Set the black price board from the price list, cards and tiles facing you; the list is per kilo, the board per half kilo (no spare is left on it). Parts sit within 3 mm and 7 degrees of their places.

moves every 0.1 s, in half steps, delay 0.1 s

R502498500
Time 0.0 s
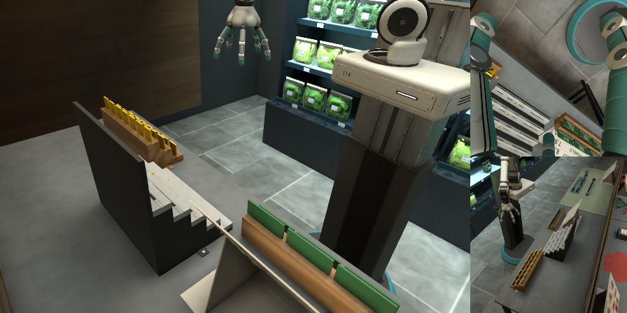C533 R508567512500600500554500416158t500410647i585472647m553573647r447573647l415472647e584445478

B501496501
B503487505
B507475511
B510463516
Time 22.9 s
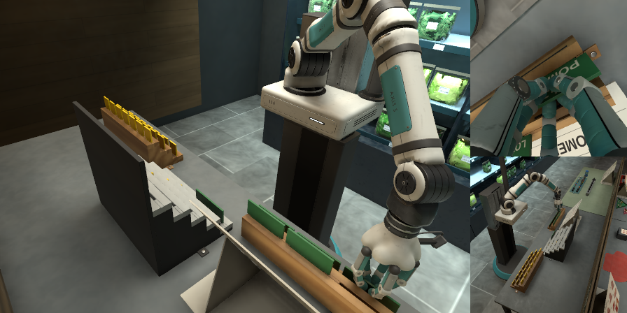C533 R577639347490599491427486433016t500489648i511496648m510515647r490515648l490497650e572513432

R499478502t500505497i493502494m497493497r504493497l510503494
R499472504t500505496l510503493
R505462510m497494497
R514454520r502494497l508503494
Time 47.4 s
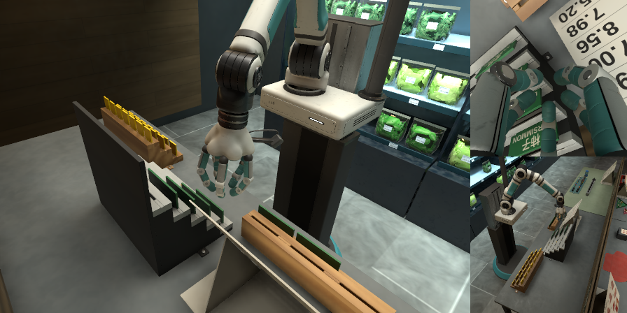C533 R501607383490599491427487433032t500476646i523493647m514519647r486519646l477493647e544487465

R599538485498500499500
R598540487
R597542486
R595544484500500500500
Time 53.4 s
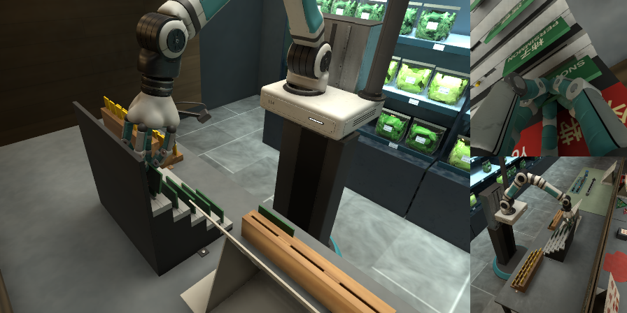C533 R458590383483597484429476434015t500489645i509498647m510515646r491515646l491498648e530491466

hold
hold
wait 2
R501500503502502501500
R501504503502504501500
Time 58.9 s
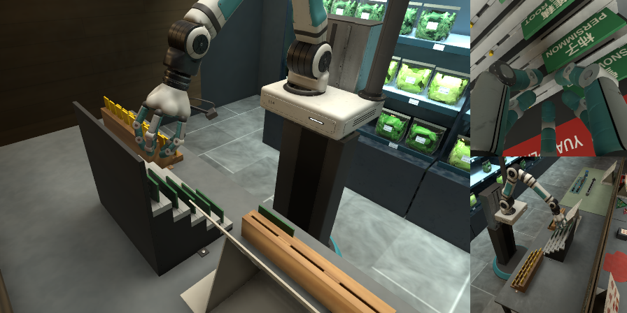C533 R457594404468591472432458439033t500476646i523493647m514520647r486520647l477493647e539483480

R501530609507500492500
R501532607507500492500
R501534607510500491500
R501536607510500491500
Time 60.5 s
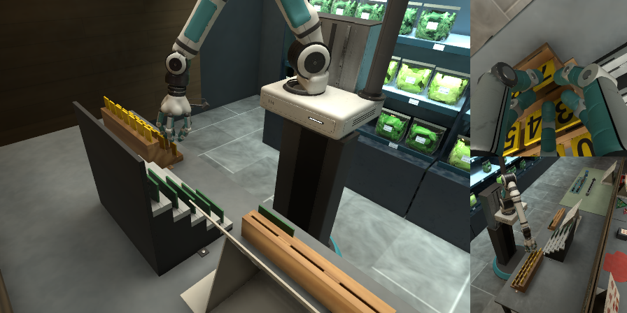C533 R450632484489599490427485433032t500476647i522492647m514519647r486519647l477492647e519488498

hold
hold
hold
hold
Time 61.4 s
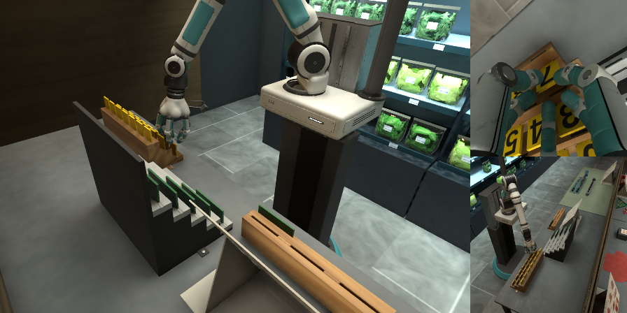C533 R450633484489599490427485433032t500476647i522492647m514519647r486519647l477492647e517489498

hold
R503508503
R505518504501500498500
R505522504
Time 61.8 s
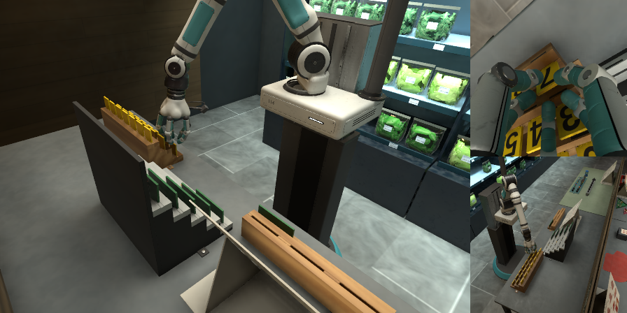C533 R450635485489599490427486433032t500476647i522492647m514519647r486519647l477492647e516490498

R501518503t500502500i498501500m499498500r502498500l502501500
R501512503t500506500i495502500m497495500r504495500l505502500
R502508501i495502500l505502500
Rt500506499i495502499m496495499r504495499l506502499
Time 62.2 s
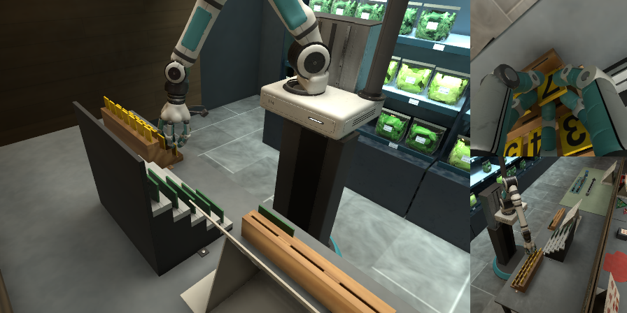C533 R450638485490599490427486433028t500479647i521493647m513518647r487518647l479493647e513492497

Rt500506499i494502499m496495499r504495499l506502499
Rt500505500i495502500m496495500r504495500l505502500
Rt500504501i495502500m500499500r500499500l505502500
Rt500504500i495502499l505502499
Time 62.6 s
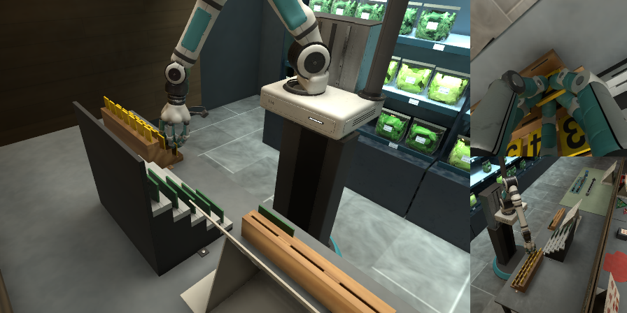C533 R450639485490599490427486433015t500486646i515494647m509513647r491513647l485494647e513492497

Rt500505500i494503499l506503499
Rt500506500i494503499m500500499l506503499
Ri494503499r500499499l506503499
R502492501t500506499i492503501l508503501
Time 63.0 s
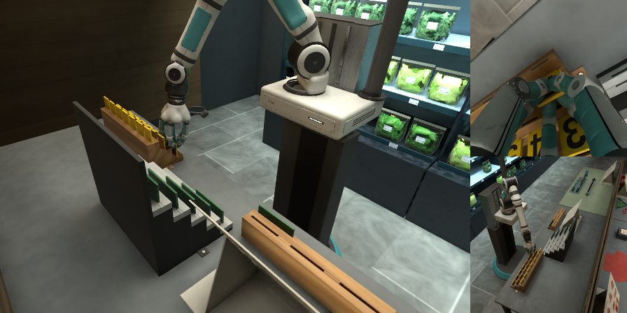C533 R450639485490599491427486433014t500491648i512496648m510515647r490515648l488496648e513492497

R502484501t500503498i491503500m499497499r501497498l509503500
R502476501t500506496i492502494m497493496r504493496l508502494
R504472499m497493497
R518468492
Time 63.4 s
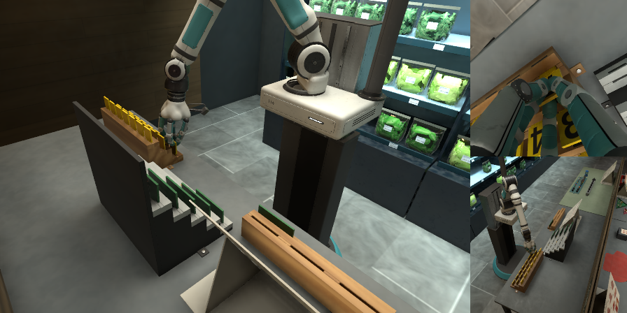C533 R450635485490599491427486433013t500491648i510497650m509515647r491515647l490497650e515491498

R534468478
R544470454i493502496r502494498l507502496
R548476432501500498500i494502496
R545482416l506502496
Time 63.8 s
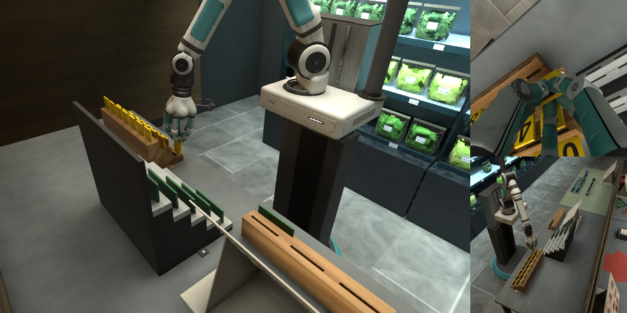C533 R457629477490599491427486433011t500492647i511497648m509514647r492514647l489497648e523486496

R542490407501500498500
R537498403501498498500t500504497
R534502402501498498500
R529506402501500498500i494503497
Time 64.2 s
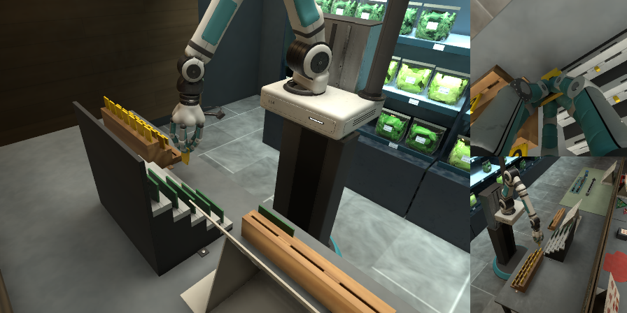C533 R465627460491599492427488433011t500492647i511497648m509514647r492514647l489497648e528485489

R524510404t500504498i495503497l506503497
R518514415499500497500l505503497
R513516430
R503518450
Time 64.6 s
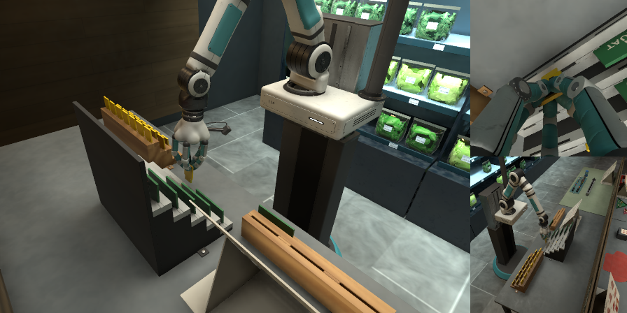C533 R471630437492599493427490433011t500492647i511497648m509514647r492514647l489497648e527487479

R499516468
R498510487
hold
R501498503500500500500t500504498i496503497l504503497
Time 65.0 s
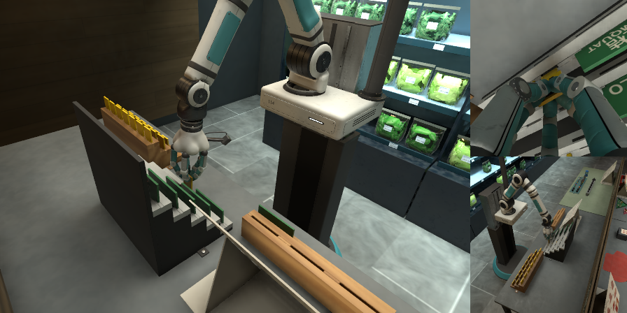C533 R471634430493599493427490433011t500492647i511497648m509514647r492514647l489497648e525490474

hold
R499498502
Rt500503498
hold
R501498504l504504497
Ri496504497
R499498504t500503498
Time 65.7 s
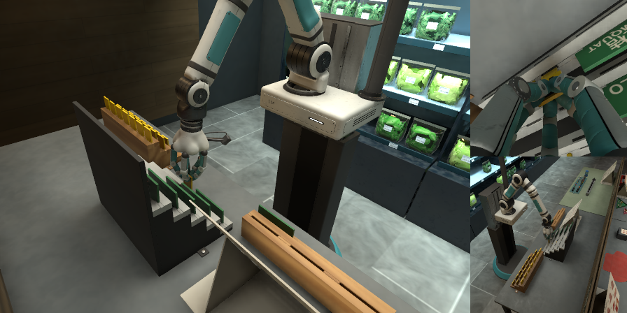C533 R471633431493599493427490433011t500492646i511497647m509514647r492514647l489497647e525490474

hold
Ri497504497
Rl503504497
hold
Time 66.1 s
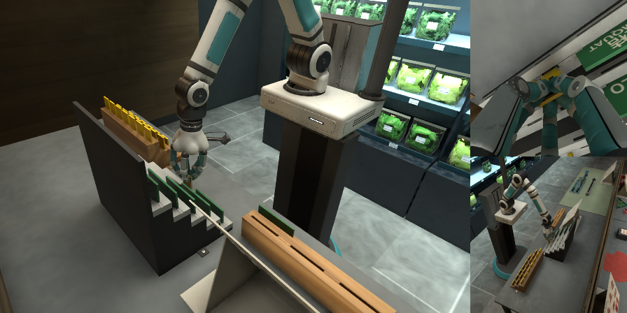C533 R471633431493599493427490433011t500492646i511497647m509514647r492514647l489497647e525490474

hold
R499502502496498499500
R499504502494498498500
R499506502
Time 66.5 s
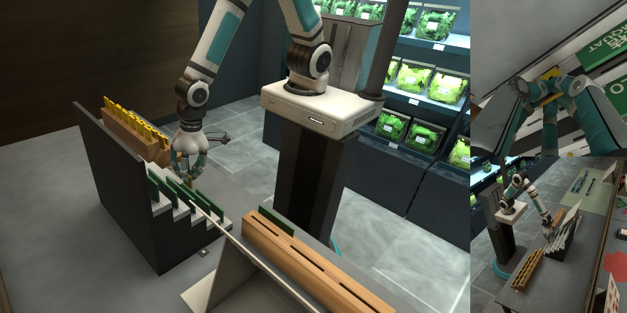C533 R471634431493599492427490432011t500492646i511497647m509514647r492514647l489497647e524491474

R500508500i497504498
R500510500
R500512500l503504498
R498516499
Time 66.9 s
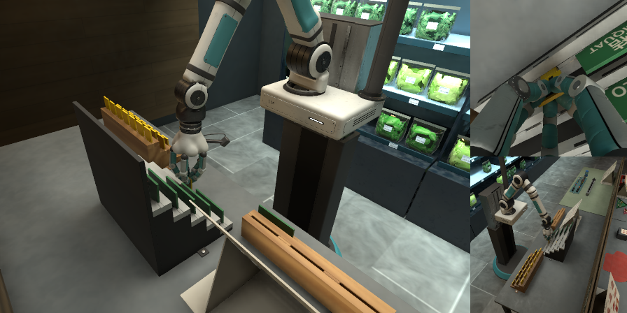C533 R470636430494599491427489432011t500492646i512497647m509514647r492514647l489497647e523492473

R496516499497500501500
R496510499
R499502502
hold
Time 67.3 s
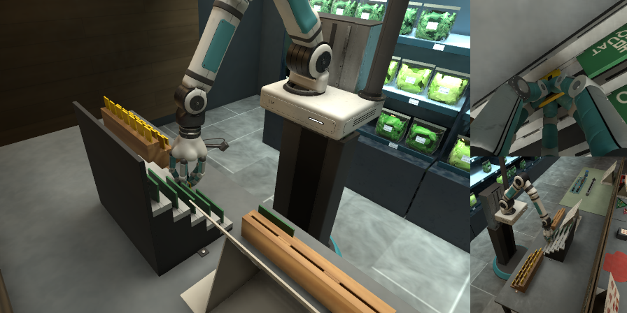C533 R470639430493599490427488432012t500492646i512497647m509514647r492514647l489497647e521493472

Rl502504498
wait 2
Rt500502498
Rt500500499i500503499m499496498r501495498l500504499
Rt500492500i507501500m501499499r498499499l493501500
Rt500484500i514499500m504503499r495503499l485499500
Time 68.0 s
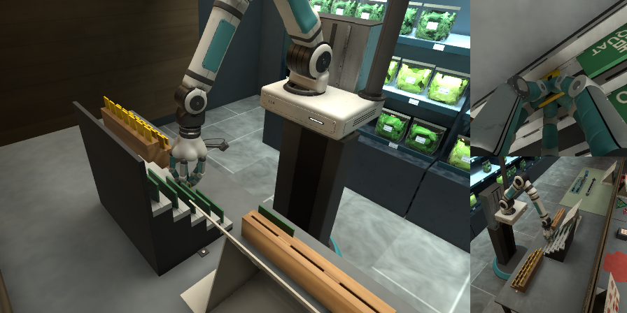C533 R470639430493599490427488432012t500492645i512497647m509515647r492514647l489497647e521493472

Rt500484501i515498501m505504500r494504500l484499501
Ri512497501m505504500r494505500l487498501
Rt500496500i506497500m504504500r495505501l493497500
R499494502t500499500i500498500m503504501r495505501l499498500
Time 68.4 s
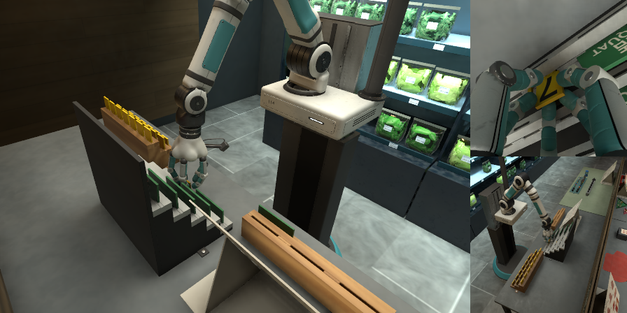C533 R470639430493599490427488432028t500475646i525495647m513517646r488516646l474496647e521493472

R499488502t500501500r496505502l502499500
R499480502i497500500m502503501l503500500
R501472503m500501501l503500500
R500464513m499499500r501501500
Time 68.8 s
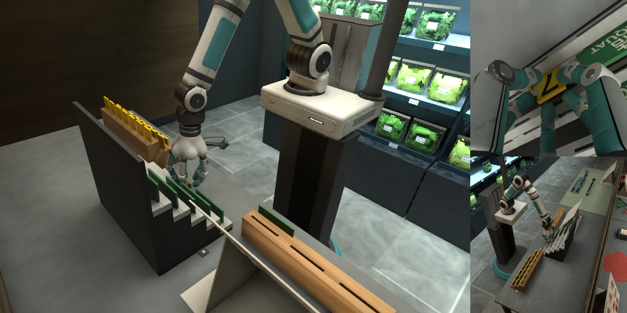C533 R470637430493599490427488432035t500475646i525493647m515520647r484520647l474494647e522492473

R498460533r502498500l502499500
R488456555
R477454575t500501501i499499500m499499500
R466456588
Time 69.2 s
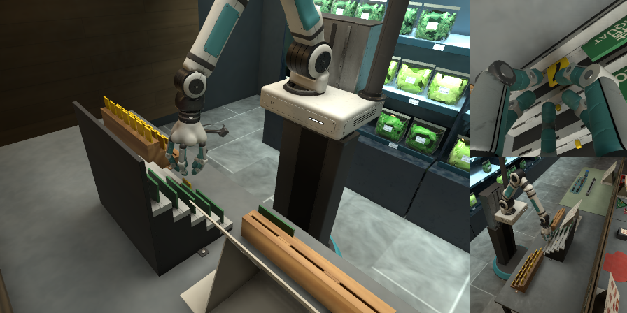C533 R469630434493599490427488432034t500475646i524494647m515520647r485520647l476493647e527488479

R456460592501500503500i499499500l501500500
R447466593
R443474592
R439478593
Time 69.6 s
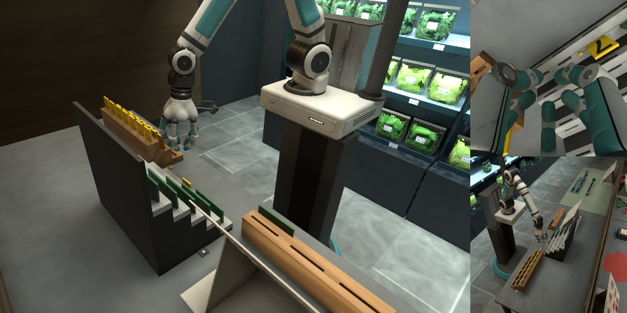C533 R459620455492599489428487432032t500476647i523492647m514519647r486519647l477493647e529484489

R435482591
R434488589
R432492588
R430494587501502503500
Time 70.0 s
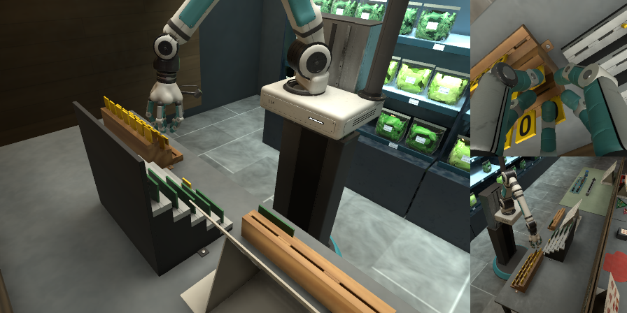C533 R445616475492599489428487432032t500476647i523492647m514519647r486519647l477493647e524486496

R428496587
R427498584
R427500584501500503500
R428502582
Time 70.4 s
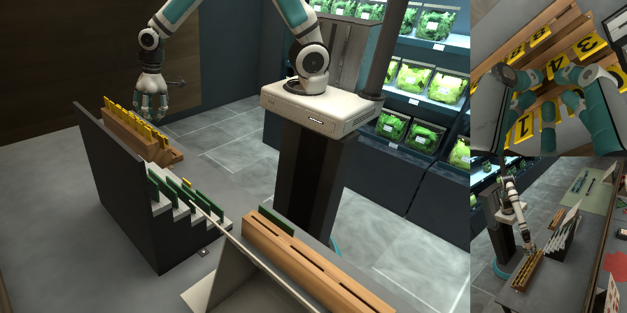C533 R429616494492599489427487433032t500476647i523492647m514519647r486519647l477493647e515491502

R426504581
R424508579
R424510579
R432512571501502503500
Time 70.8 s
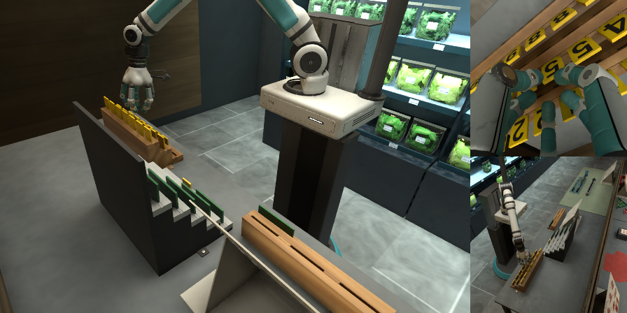C533 R412617511491599490427486433032t500476647i523492647m514519647r486519647l477493647e503500509

R439514561
R454514545501500503500
R468514531
R483508517
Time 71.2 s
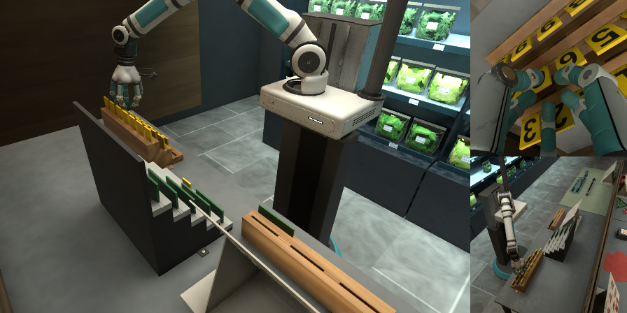C533 R398621525491599490427486433032t500476647i523492647m514519647r486519647l477493647e493511515

R495502507
hold
hold
hold
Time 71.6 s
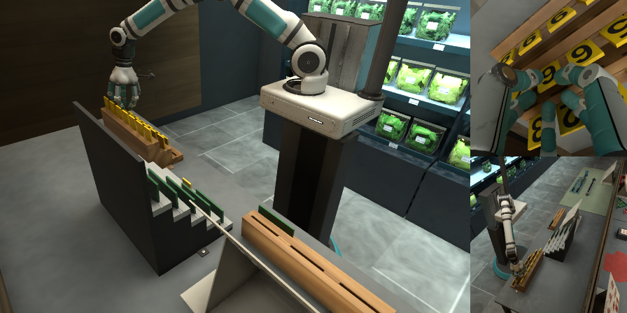C533 R396622527490599490427486433032t500476647i523492647m514519647r486519647l477493647e492514517

hold
hold
R505496498
hold
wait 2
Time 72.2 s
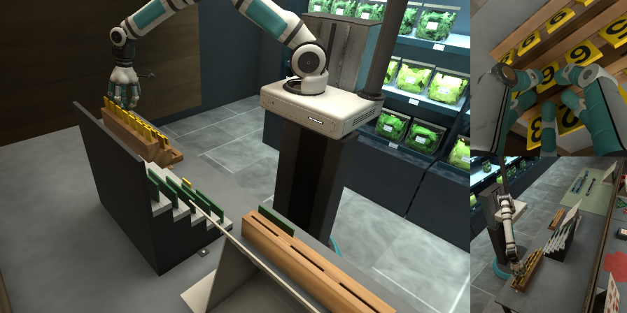C533 R396622527490599490427486433032t500476647i523492647m514519647r486519647l477493647e492513516

R502508501
R504518501502500501500
R504522501
R504520501t500503500i498501500m498498500r502498500l502500500
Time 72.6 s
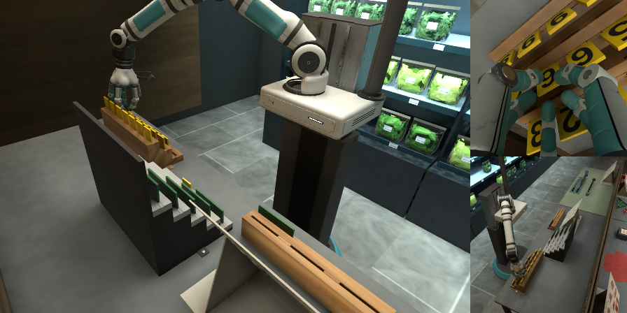C533 R396624527490599491427486433032t500476647i523492647m514519647r486519647l477493647e491514516

R504514501t500506500i495502500m497496500r504496500l506501500
R504508499i494502500m497495500r504495500l506502500
Rt500506500i494502500m497495500r504495500l506502500
R503498499t500506499i494502499m496495499r503495499l506502499
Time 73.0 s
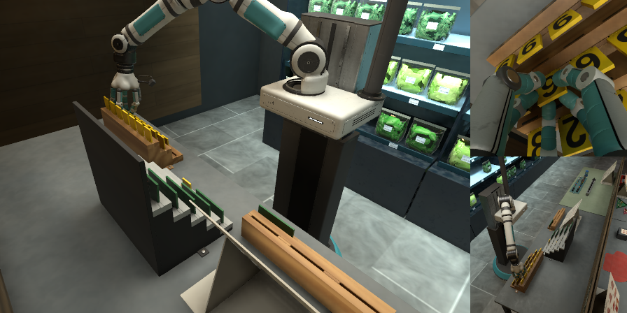C533 R396628527490599491427486433023t500481647i519494647m512516647r489516647l481494647e490516517

Rt500506499i494502499m496495499r504495499l506502499
Rt500506499i494502499m499499499r501499499l506502499
Rt500504500i494503499l505503499
Rt500504500i494503499l506503499
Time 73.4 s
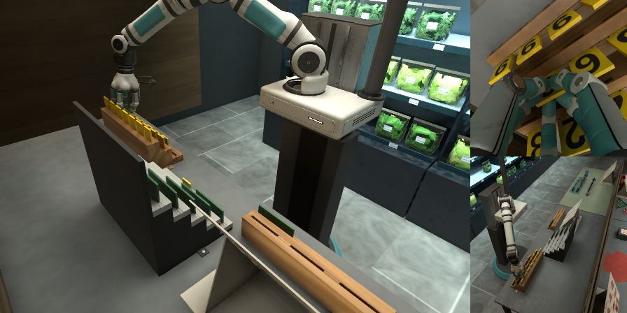C533 R396628527490599491427486433013t500488646i514494647m509513647r491513647l487494647e490516517

Rt500505500i494503499l506503499
Rt500505500i493503499l507503499
R502490501t500506499i491503501l509503501
R502484501t500503498i491503499m498496498r502495498l509503499
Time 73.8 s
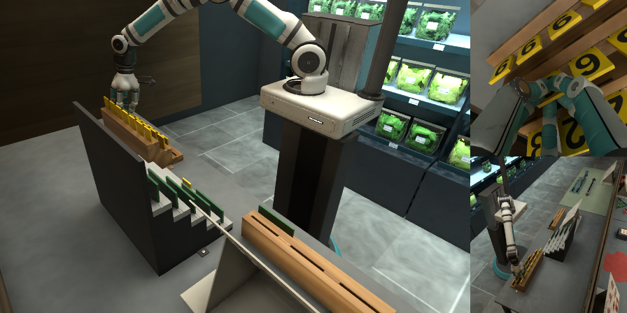C533 R396628527490599491427486433014t500491648i512497649m510515647r491515647l488497649e490516517

R502474501t500505496i492502493m497494497r503493497l508502493
R506468500
R515460505t500505497m497494497
R526452510i493502495
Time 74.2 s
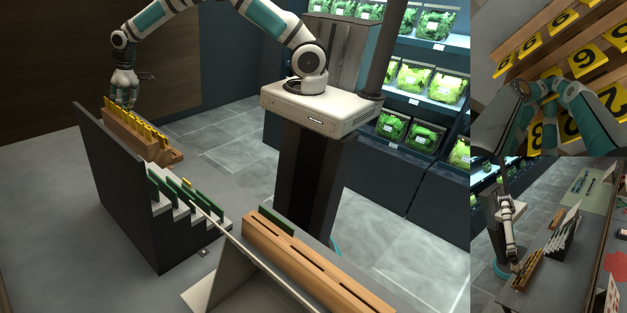C533 R396623527490599491427486433012t500492647i510497649m509515647r492514647l490497650e492513516

R542442507t500503498i494502496
R555432495l507502496
R565432473
R570442453501500498500l506503496
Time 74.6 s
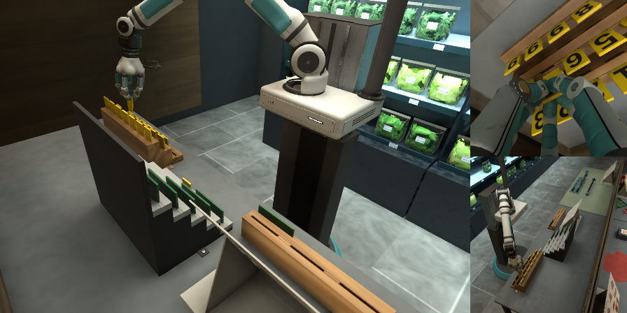C533 R404612528489599491427486433011t500492646i511497648m508514647r492514647l489497648e500503516

R569456438
R569466427
R565478420i495503496
R562488416501500498500
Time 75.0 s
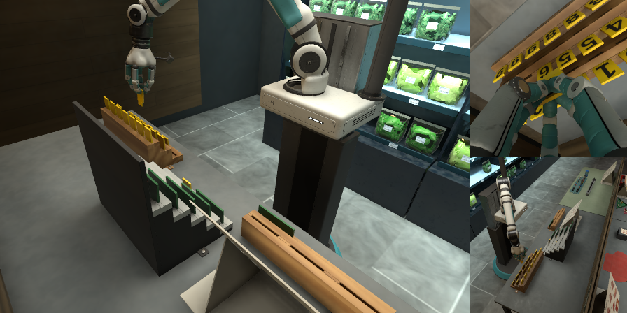C533 R419602515490599492427487433011t500492646i511497648m508514647r492514647l489497648e514491509

R561496414i495503497l505503497
R557502412t500502498
R556512412
R553518413499500497500i495503497
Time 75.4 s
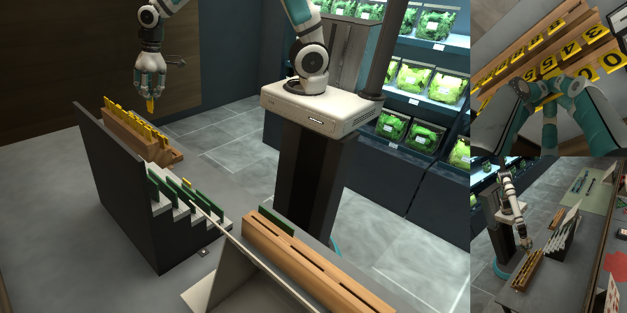C533 R432601497490599492427488433011t500492646i511497647m508514647r492514647l489497648e525485503

R551524412
R549530413501500498500
R546536415
R545540416i496503497
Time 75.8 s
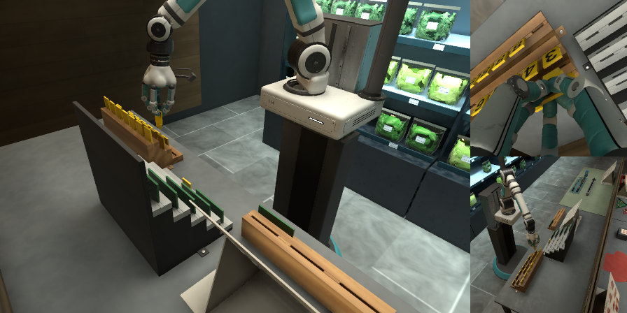C533 R443606477491599493427489433012t500492645i511497647m508514647r492514647l489497648e529483497

R542546420l504503497
R539552423
R537558426
R535562432t500502499l504504497
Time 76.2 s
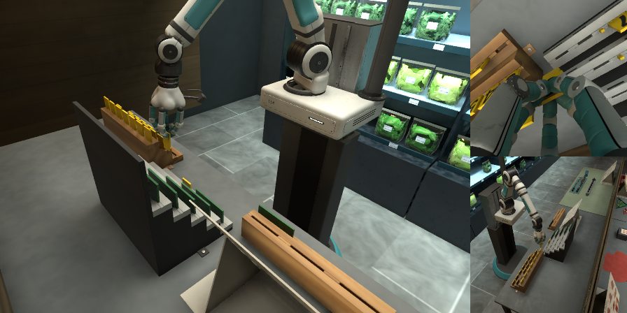C533 R452617459491599493427489433012t500492645i511497647m508514647r492514647l489497648e527485490

R527558444
R520550456
R515538469i496504497
R512528479501500498500
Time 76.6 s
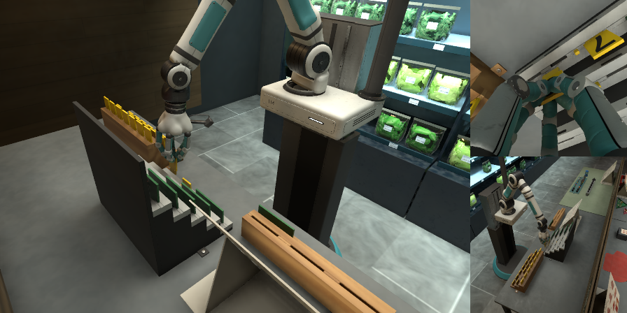C533 R458630446492599493427489433012t500492645i511497647m508514647r492514647l489497648e521490481

R506514489
R503504499498500499500
R501498503i497504497l503504497
hold
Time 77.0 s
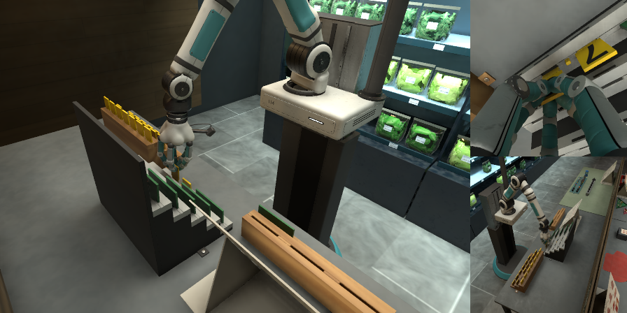C533 R459634443492600494427490433012t500492645i511497647m508514647r492514647l489497648e519492479

Ri497504498
hold
R501500504
hold
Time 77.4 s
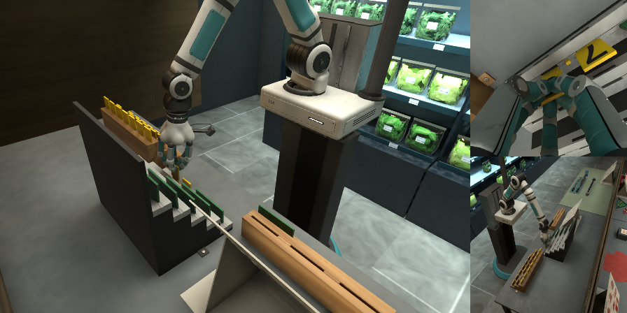C533 R459634443492599493427490433012t500492645i511497647m508514647r492514647l489497647e519492479

hold
R499498502t500501499
hold
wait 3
R501500503501498503500
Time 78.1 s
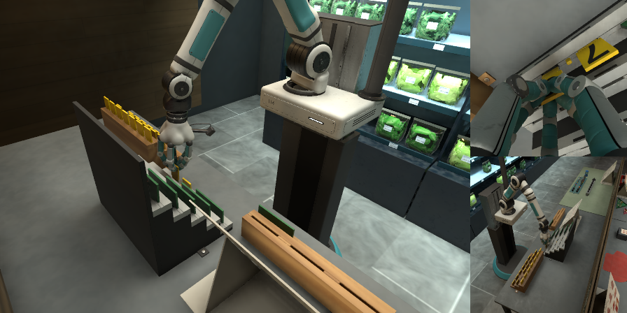C533 R459634443493599493427490433012t500492645i511497647m508514647r492514647l489497647e519492479

R501502503503494503500l503504498
R502504501
R502508501
R500510500
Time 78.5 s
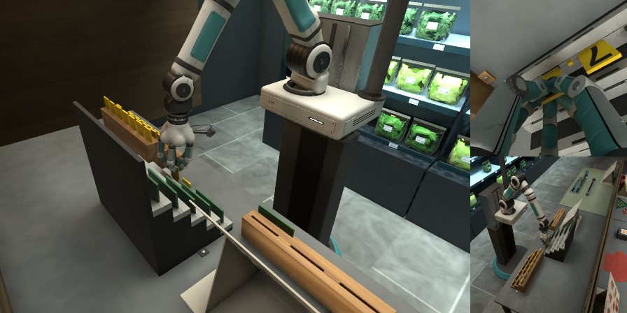C533 R459635443491599494429490431012t500492645i511497647m508514647r492514647l489497647e519492478

R498512499
R496514499497500501500
R496516499497500503500i498504498
R498510499
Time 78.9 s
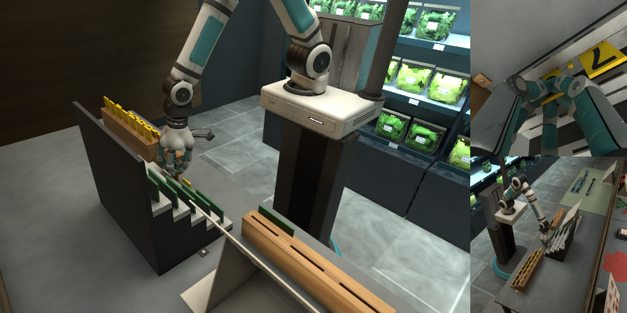C533 R458638442491599494429489431012t500492645i511497647m508514647r492514647l489497647e517494477

R500502500499500502500
hold
Rt500501499
Rl502505498
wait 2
